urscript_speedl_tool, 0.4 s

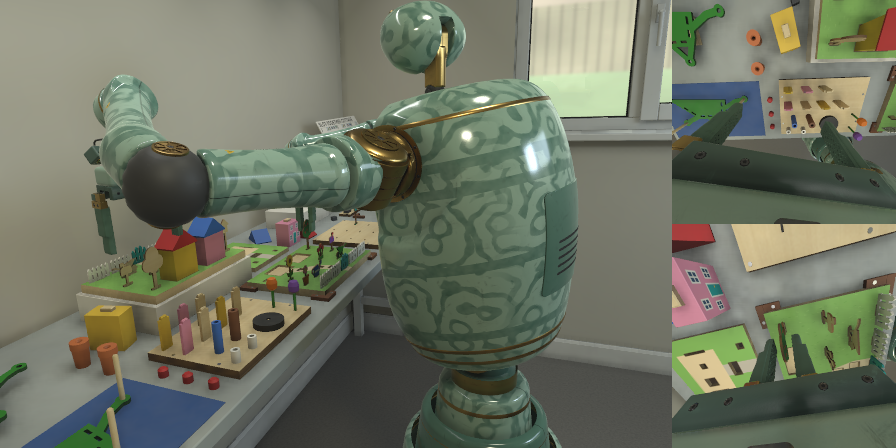R -97 352 1333, 0 100 0, 92 0 -39, 22. L -322 213 791, 0 100 0, 62 0 79, 110. Base. Camera 420, -1 25 97, 100 5 0

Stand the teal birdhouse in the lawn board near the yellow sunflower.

speedl(in_tool([0.001, 0.002, -0.037, 0.00, 0.00, 0.00]), a=5) # right
rq_move(203) # right
speedl(in_tool([0.000, 0.000, 0.000, 0.00, 0.00, 0.00]), a=5) # left
rq_move(0) # left
set_base([0.000, 0.000, 0.000])
